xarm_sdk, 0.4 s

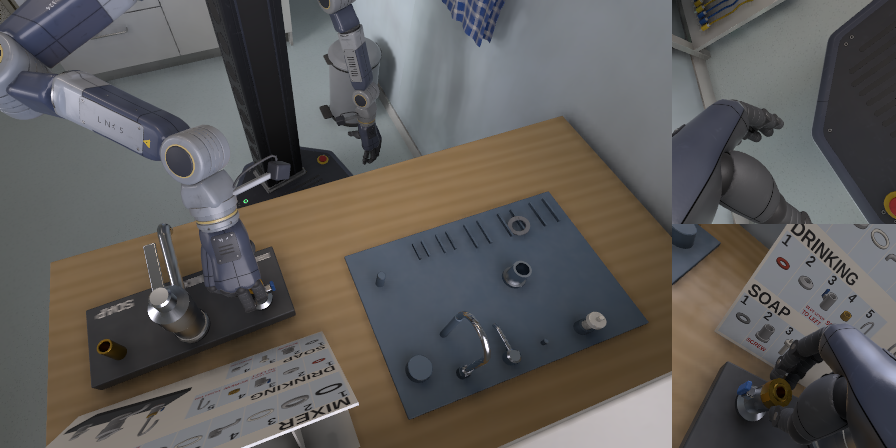R 544 -344 908, 0 0 -100, 95 -31 0, 20, tips 10 29 124, 24 64 125, 6 63 125, -10 43 56, -22 42 51. L 82 239 436, -49 0 -87, -87 0 49, 96, tips 15 12 123, 21 -106 124, 4 -106 125, -13 -107 122, -28 -104 102. Base. Camera 812 -362 1505, -41 28 -86, 57 82 0
right.set_servo_cartesian([544.0, -344.4, 907.6, 179.8, 0.1, 72.2])
right.set_gripper_position(175)
right.move_thumb(10.1, 28.8, 124.1)
right.move_index(24.1, 63.8, 125.4)
right.move_middle(6.1, 63.4, 124.6)
right.move_ring(-10.3, 42.9, 55.7)
right.move_little(-21.9, 41.8, 50.9)
left.set_servo_cartesian([82.1, 239.3, 435.6, 150.8, 0.1, -90.0])
left.set_gripper_position(850)
left.move_thumb(15.0, 12.0, 123.1)
left.move_index(21.1, -105.7, 124.2)
left.move_middle(4.0, -106.2, 125.3)
left.move_ring(-12.6, -106.9, 121.5)
left.move_little(-28.2, -104.4, 102.2)
base.move(0.0, 0.0, 0.0)

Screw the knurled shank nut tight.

right.set_servo_cartesian([544.6, -343.7, 907.4, 179.9, 0.1, 71.9])
right.set_gripper_position(259)
right.move_thumb(10.7, 23.8, 124.1)
right.move_index(23.6, 69.1, 125.5)
right.move_middle(5.9, 68.8, 124.7)
right.move_ring(-10.7, 42.4, 56.2)
right.move_little(-21.4, 41.5, 51.7)
left.set_servo_cartesian([82.0, 239.4, 435.5, 150.8, 0.0, -90.0])
base.move(0.0, 0.1, 0.0)
